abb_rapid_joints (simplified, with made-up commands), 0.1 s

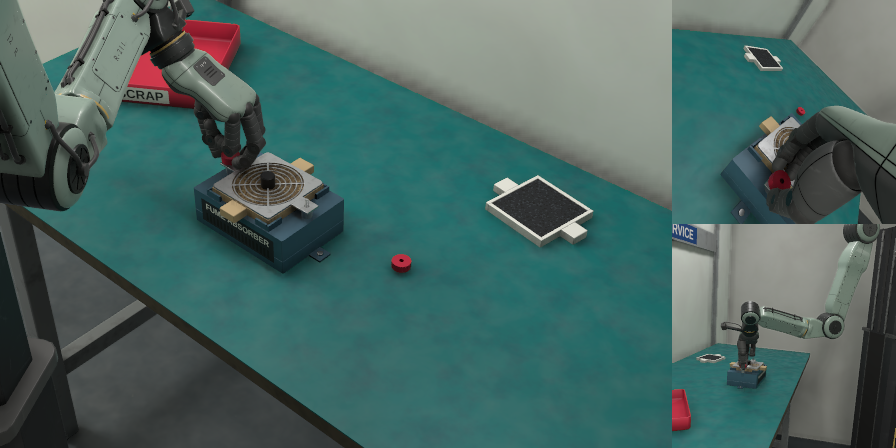R joints -1 9 94 -38 -109 94, 513 -118 100, 0 0 -100, -24 -97 0, 20, tips 20 37 149, 30 76 150, 8 77 150, -13 48 79. Torso joints 834. Base. Camera -693 -530 992, 76 16 -63, 21 -98 1
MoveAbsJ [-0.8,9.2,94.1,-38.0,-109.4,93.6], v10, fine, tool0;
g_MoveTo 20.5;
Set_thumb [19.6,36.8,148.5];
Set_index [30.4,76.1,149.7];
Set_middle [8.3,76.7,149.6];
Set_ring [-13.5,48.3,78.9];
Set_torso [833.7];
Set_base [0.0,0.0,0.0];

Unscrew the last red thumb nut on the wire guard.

MoveAbsJ [-0.7,8.8,94.6,-38.1,-108.8,92.6], v20, fine, tool0;
g_MoveTo 2.3;
Set_thumb [23.6,70.3,134.5];
Set_index [28.4,60.0,143.7];
Set_middle [7.3,60.7,142.2];
Set_ring [-13.5,48.3,74.9];
Set_base [0.3,0.0,0.0];
